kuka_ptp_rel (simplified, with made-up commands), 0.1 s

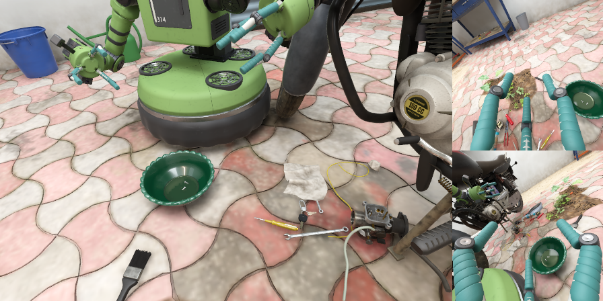R joints 5 35 -13 130 -91 45 -40, 423 -36 367, 38 92 -7, 92 -38 -1, 102. L joints 150 11 119 119 94 89 -138, 454 394 488, 84 -44 -34, -44 -90 7, 57. Torso joints 55. Camera 832 584 631, -65 -39 -65, -46 89 -7

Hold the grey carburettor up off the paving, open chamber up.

L: PTP_REL {A1 -0.22, A2 -2.37, A3 -0.03, A4 0.54, A5 2.17, A6 -2.84, A7 3.97}
